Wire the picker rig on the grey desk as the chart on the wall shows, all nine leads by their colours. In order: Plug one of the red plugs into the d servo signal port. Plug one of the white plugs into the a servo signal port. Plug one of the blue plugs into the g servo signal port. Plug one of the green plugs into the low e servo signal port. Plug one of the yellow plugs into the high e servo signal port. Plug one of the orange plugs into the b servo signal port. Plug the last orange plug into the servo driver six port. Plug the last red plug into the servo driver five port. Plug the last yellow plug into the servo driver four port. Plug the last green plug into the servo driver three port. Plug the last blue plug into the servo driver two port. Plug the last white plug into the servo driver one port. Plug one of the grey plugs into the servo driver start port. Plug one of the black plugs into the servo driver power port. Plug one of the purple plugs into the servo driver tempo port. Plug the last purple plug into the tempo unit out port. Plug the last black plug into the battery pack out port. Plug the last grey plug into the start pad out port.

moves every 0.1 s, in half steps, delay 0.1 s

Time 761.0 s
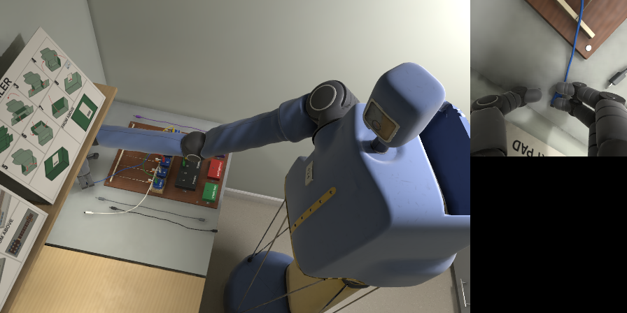C556 R376886462500600500545500411019t500478659i515520660m485520660e501800456

R503494497
R503492497m500501500
R503492497
R503490497
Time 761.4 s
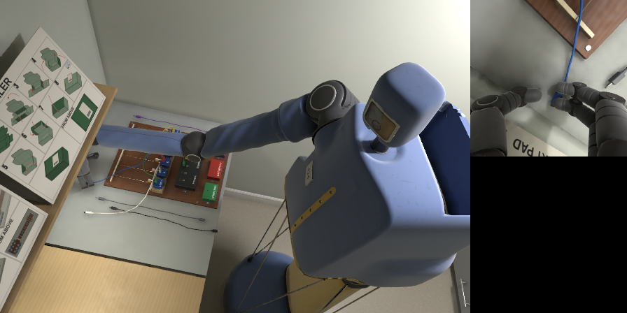C556 R376886462500600500545500411020t500478659i515520660m485520660e501800456

R500488494
R498486490
R498488482500498500500
R499490477500496500500
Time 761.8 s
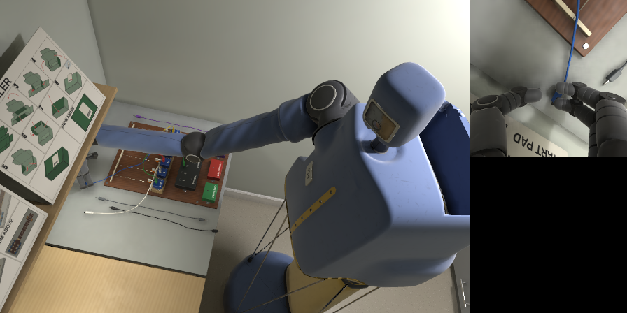C556 R376884460500600499546499411020t500478659i515520660m485521660e500800455

R501492479
R502494486
R502496491
hold
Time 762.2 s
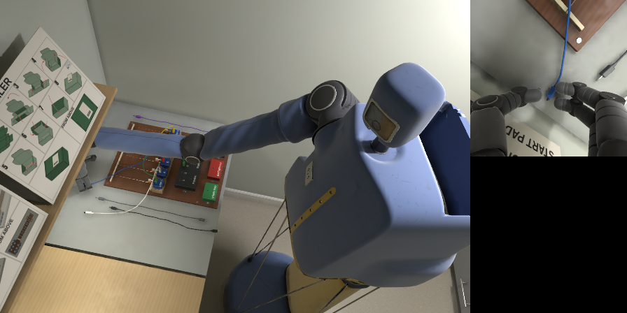C556 R375884457500600500547499412020t500478659i515520660m485521660e500800453

hold
hold
hold
hold
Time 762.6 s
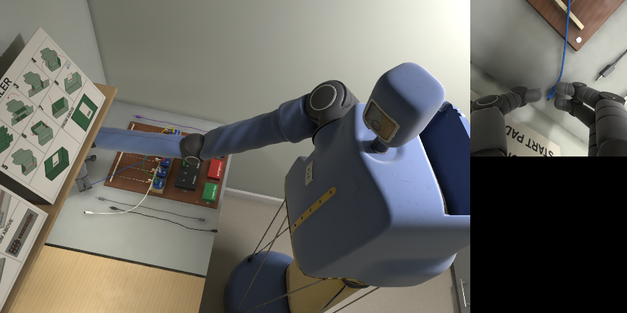C556 R375884457500600499547499412020t500478659i515520660m485521660e500800453

hold
R507498495500512500500
R511502491501524501500
R511506488501528501500
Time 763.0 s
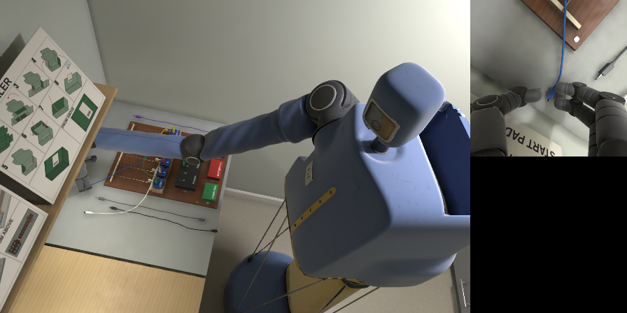C556 R376884456500600500539500408020t500478659i515520660m485521660e501802452

R509508490501526501500
R505508494500516500500
R503510497
R501506499
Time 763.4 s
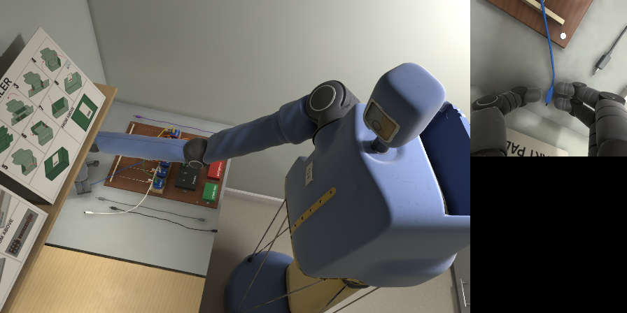C556 R377887455500600500527500404020t500478659i515520660m485521660e503803451

R503504497
R503500497
R503498497
hold
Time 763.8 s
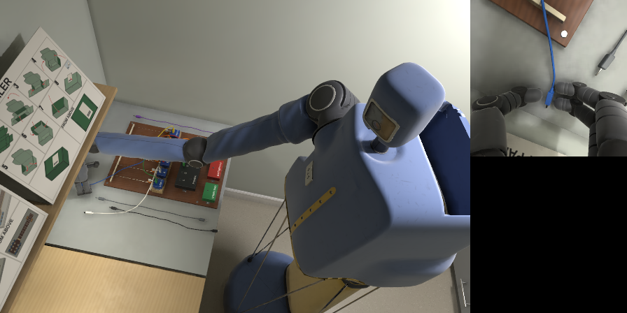C556 R377888455500600500528500404020t500478659i515520660m485521660e503803451

hold
Rt500505500i500495500m500495500
hold
R503498497t500505500i500495500m500495500
Rt500504500i500495500m500495500
Rt500503500i500495500m500495500
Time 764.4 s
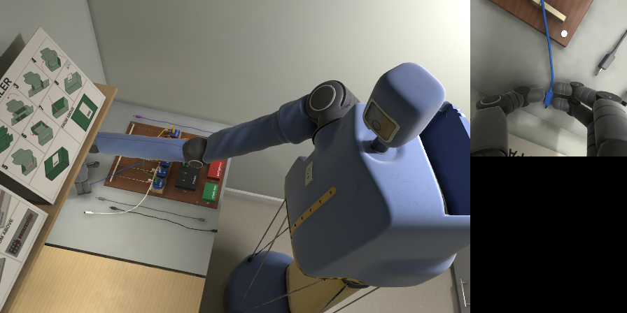C556 R377888455500600500528500404010t500483659i515515660m485515660e503803451

R503496500t500503500i500495500m500495500
Rt500499500i500494500m500495500
Rt500501499i500498499m500498499
Rt500504498i500497498m500497498
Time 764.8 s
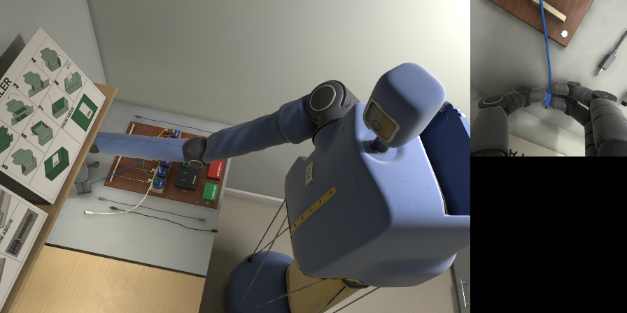C556 R377888455500600500528500404005t500484659i515511661m485512661e502803452

Rt500507497i500496497m500496497
R503496497
hold
hold
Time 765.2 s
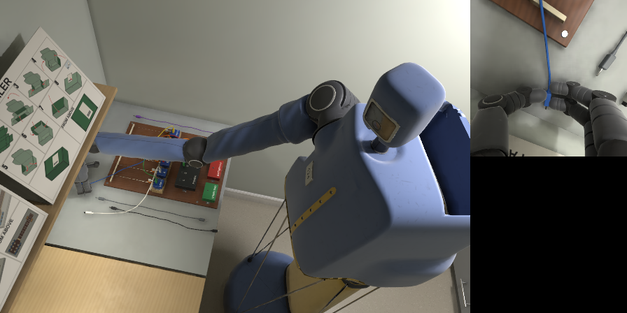C556 R377888455500600500528500404003t500485659i515511660m485511660e503803452

hold
R503494497
R503490497
R501484499
R501480499
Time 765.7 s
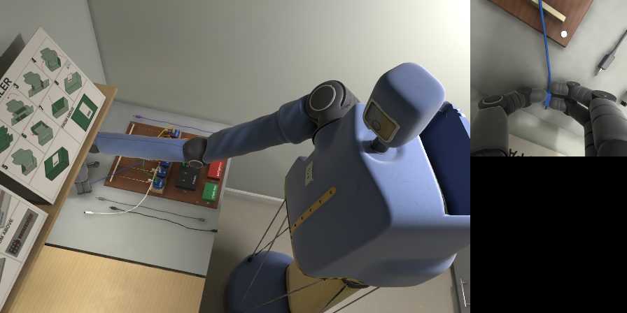C556 R377888455500600500528500404003t500486659i515511660m485511660e503803451

R503476497
R504474498
R504478498
hold
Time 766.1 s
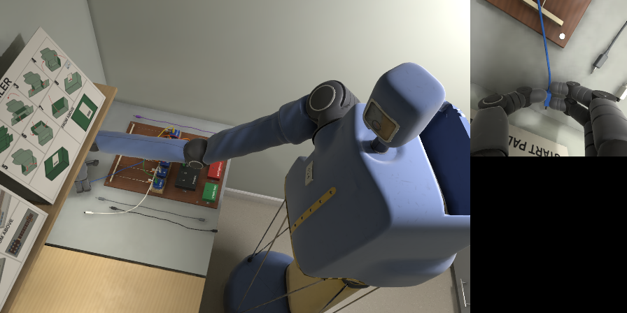C556 R377883455500600500528500404003t500486659i515511660m485511660e503804450

hold
R501496499
hold
hold
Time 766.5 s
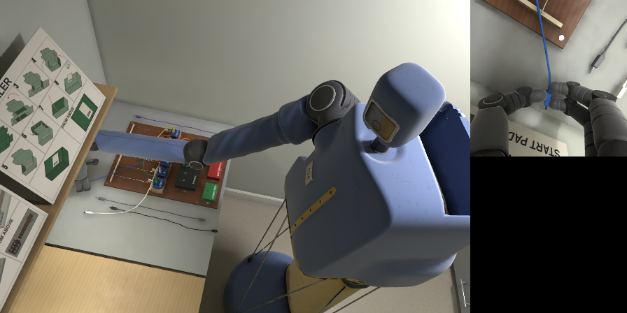C556 R377883455500600500528500404003t500486659i515511660m485511660e503804450

hold
hold
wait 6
R512476505502502507500
R523454513502504515500
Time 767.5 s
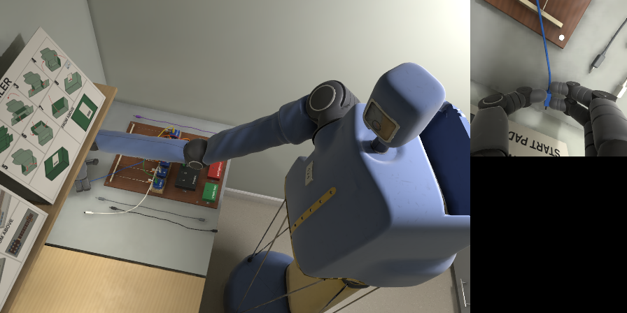C556 R377882455499600500527500404003t500486659i515511660m485511660e505806450

R538436524502508521500
R547426535502512524500
R554424550502514521500
R559430563501516520500
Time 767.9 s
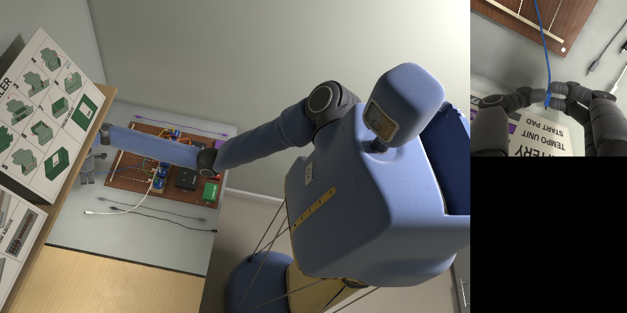C556 R384869462483599502520505402003t500486659i515511660m485511660e521820447

R557438577499520516500
R554448586498522511500
R548458596496522507500
R542468602496520504500
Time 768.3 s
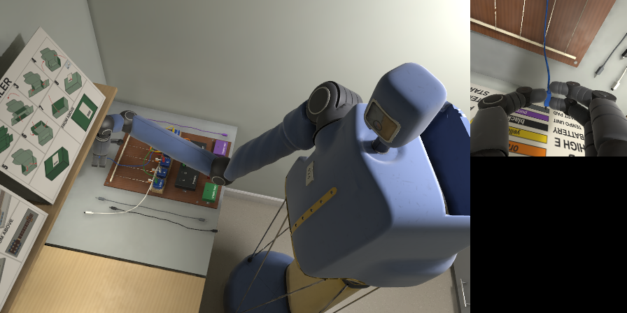C556 R396856479473596504506505400003t500486659i515511660m485511660e530826443

R534478608497520500500
R527486609497522497500
R517498611496522496500
R506512612495520493500
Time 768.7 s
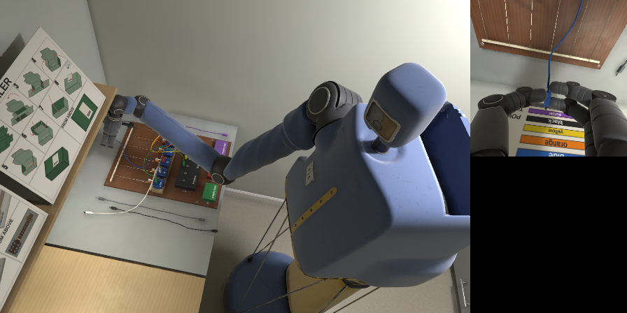C556 R402853502473596504490501400003t500486659i515510660m485511660e528824449

R494528606494518489500
R486544598497516486500
R475560583496514483500
R472570572496512483500
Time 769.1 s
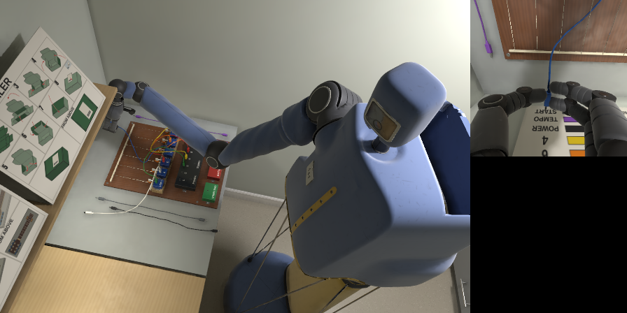C556 R400862525482598503478498402003t500486659i515510660m485511660e521815469

R472572553498510485500
R476568538499506486500e459434574
R480558525500504489500
R484548518500502492500
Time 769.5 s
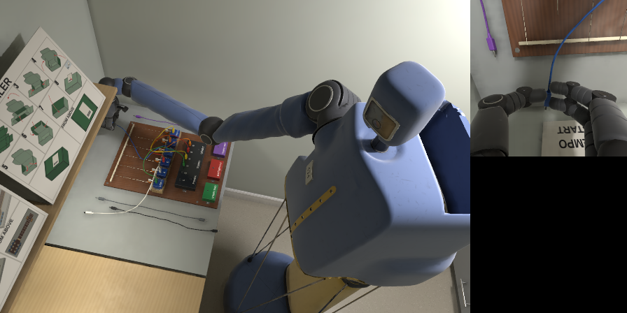C556 R393878536495600500472499404002t500486659i515510660m485511660e513802484

R491536510500502494500
R495526506500502497500
R499516499
R501508499
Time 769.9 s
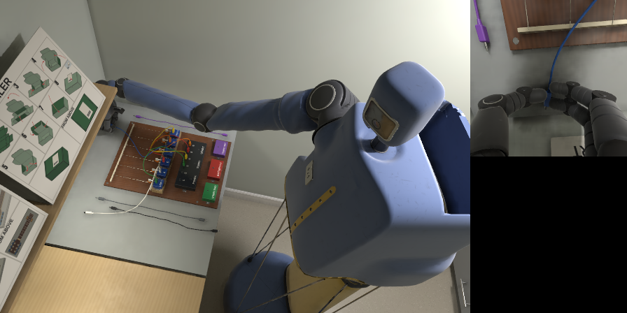C556 R391886539500600499470499405002t500486659i515510660m485511660e507794489

R504504496
hold
Rt500502498i500499499m500499499
Rt500497499i500505499m500505499
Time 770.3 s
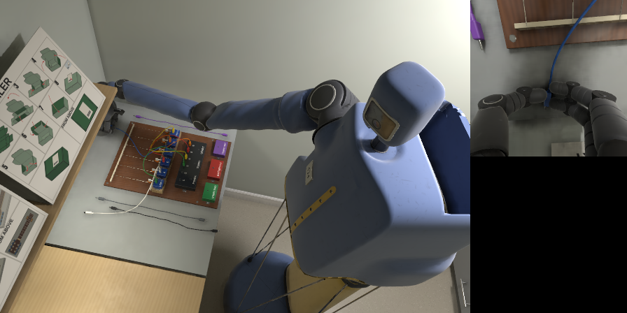C556 R391888539500600500470500405003t500486659i515510660m485511660e508794489

Rt500493500i500509500m500508500
Rt500493501i500509501m500508500
Ri500506501
Rt500498500
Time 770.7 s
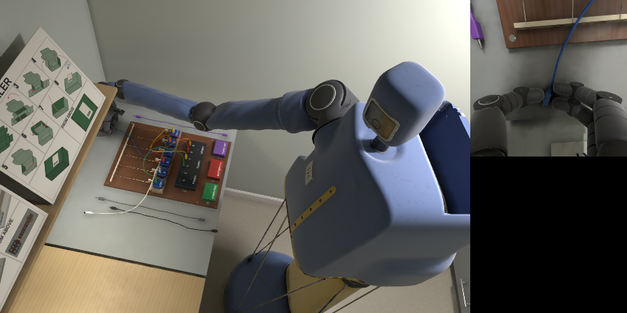C556 R391888538500600500470500405017t500479659i515519660m485519660e508794489

hold
hold
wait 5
R500496497501506499500
R497496494501512499500
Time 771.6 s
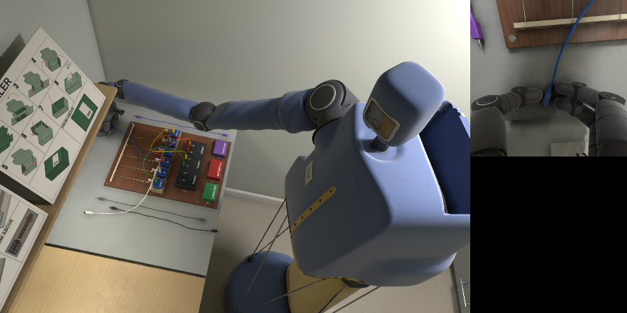C556 R391888538500600500469500405020t500478658i515520660m485520660e507794489

R494496495501514499500
R494496497500514500500
R494494497
R497494494
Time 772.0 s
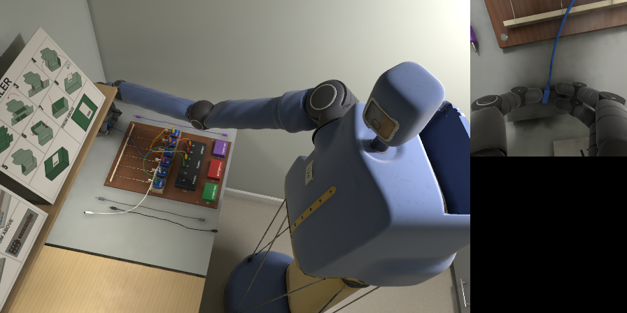C556 R389888538501600500460500408020t500478658i515520660m485520660e505791488

R500492492
R501490490
R501490490
R500488492
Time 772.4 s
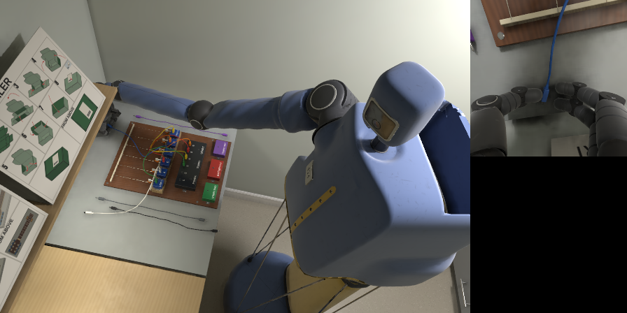C556 R388887537500600500460500408020t500478658i515520660m485520660e505791488

R500488489
R498488487
R498490487
R498488487
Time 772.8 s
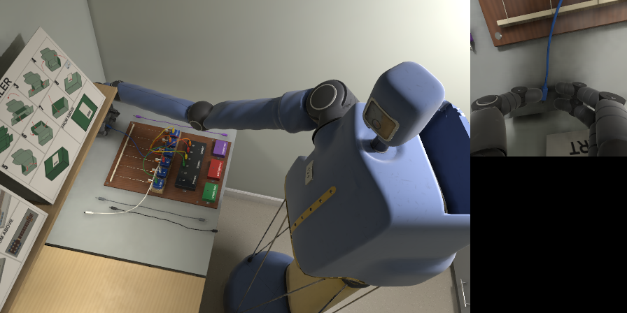C556 R387886536500600500460500408020t500478658i515520660m485520660e504791487

R498492487
R500494489
R500496492
R500496492
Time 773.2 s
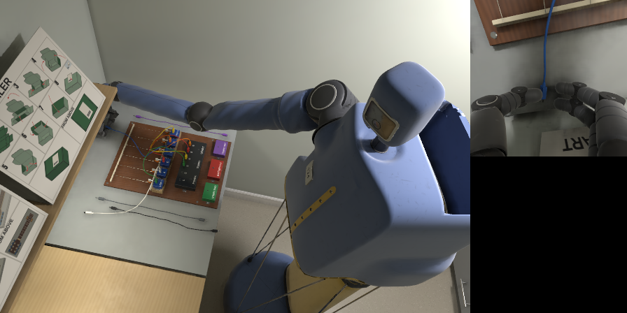C556 R386885534501600500460500408020t500478658i515520660m485520660e504792486

hold
hold
hold
hold
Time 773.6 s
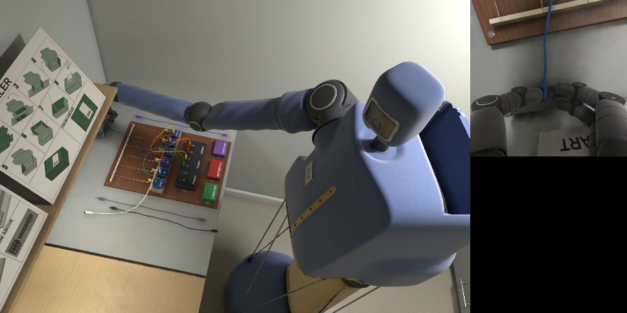C556 R386886533501600500460500408020t500478658i515520660m485520660e503791486

hold
R504494496
hold
hold
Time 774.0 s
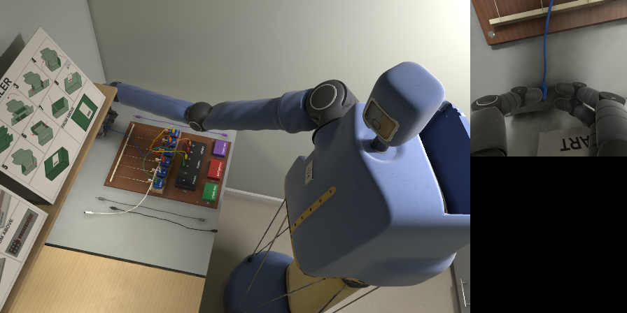C556 R386885533500600500460500408020t500478658i515520660m485520660e504792486

hold
R504492496
R505488491
R505488488
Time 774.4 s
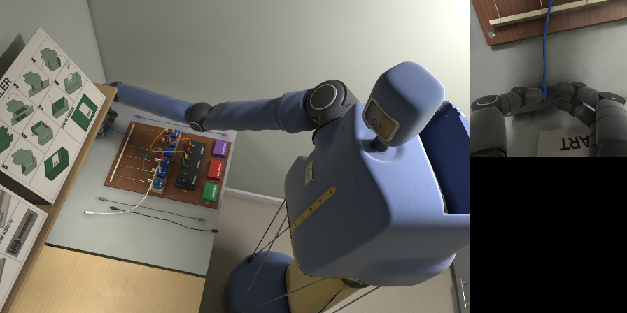C556 R386885533500600500460500408020t500478658i515520660m485520660e504792485

R504490487
R500492489
R498494487
R500496489
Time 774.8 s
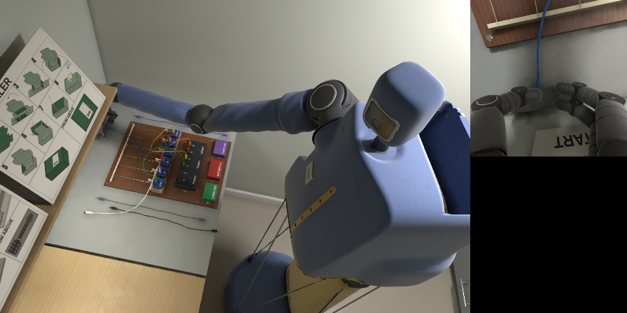C556 R386884531500600500460500408020t500478658i515520660m485520660e504793484

R501498490
R500498492
R500500492
R500500492
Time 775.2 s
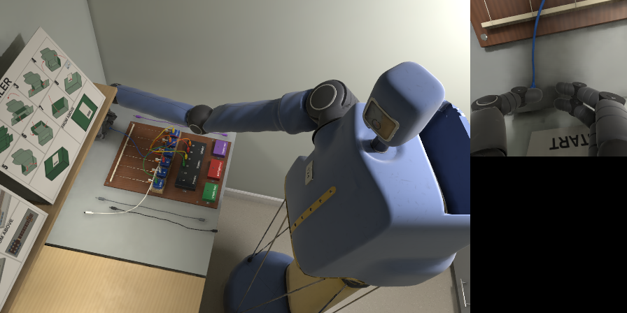C556 R385885530500600500460500408020t500478658i515520660m485520660e504793484

R502500491
R502500491
R503500494
hold
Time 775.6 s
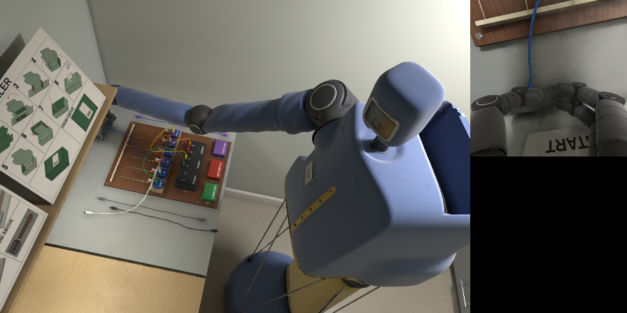C556 R385886529500600500460500408019t500478658i515520660m485520660e504793483

hold
R506498497
Rt500500501
hold
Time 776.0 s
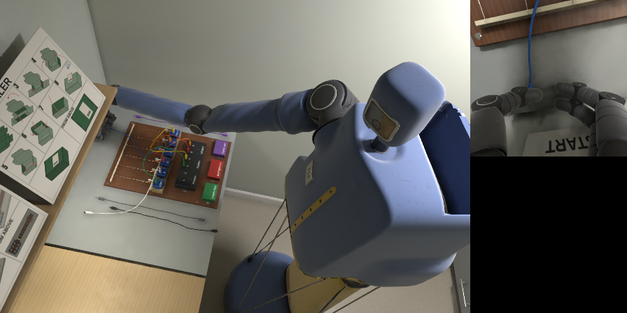C556 R385886529501600500460500408019t500479658i515520660m485520660e504793483

R503496497
R503492497
R503490497
R503488497
R503484497
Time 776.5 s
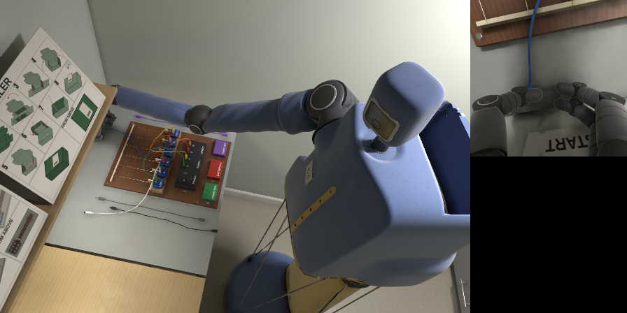C556 R385885529501600500460500408019t500478659i515520660m485520660e504793483

hold
R504490496
hold
hold
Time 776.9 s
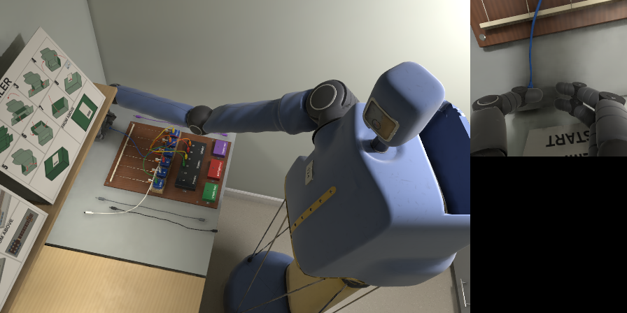C556 R385884529500600500460500408019t500478659i515520660m485520660e504794483

hold
R510494512500490500500
R518492528501480501500
R520494535500484503500
